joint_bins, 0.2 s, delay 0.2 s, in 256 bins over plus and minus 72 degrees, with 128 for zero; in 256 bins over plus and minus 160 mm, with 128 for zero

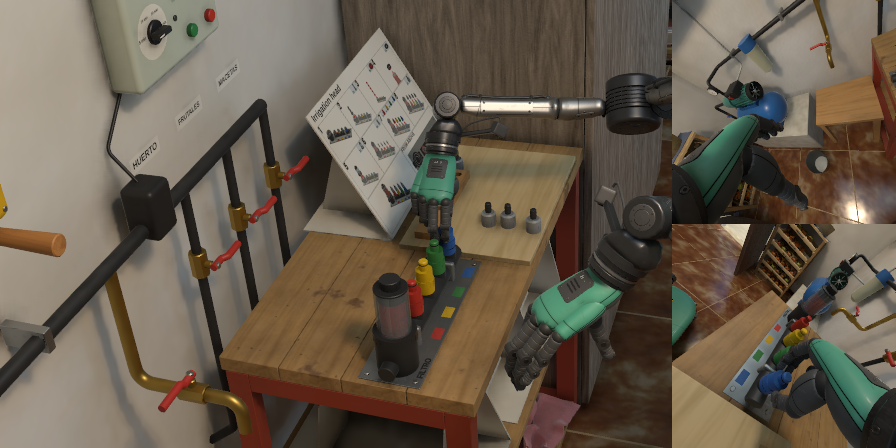R joints 40 42 -19 66 80 -84 -76, 537 -343 854, 3 0 -100, 30 96 0, 32, tips 15 23 124, 24 71 125, 6 70 125, -10 40 66, -21 39 59. L joints 54 86 -36 132 67 -81 55, 428 305 1075, 0 0 -100, -99 -17 0, 96, tips 15 12 123, 21 -106 124, 4 -106 125, -13 -107 122, -28 -104 102. Torso joints 285. Base. Camera 594 1346 1970, 7 -84 -54, -99 -1 -11

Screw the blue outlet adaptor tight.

129 128 128 127 128 128 128 86 128 128 128 128 128 128 128 128 128 128 128 128 128 128 128 128 128 128 127 128 128 128 255 128 128 128 128 128 128 128 128 128 128 128 128 128 128 128 128 128 128 128
